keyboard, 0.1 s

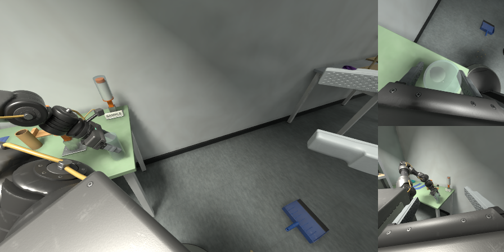R 157 84 130, -82 7 57, 56 -17 81, 110. L -323 457 401, 42 86 30, 58 0 -81, 83. Camera 536, 0 66 75, 100 0 0

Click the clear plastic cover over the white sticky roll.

L> x40
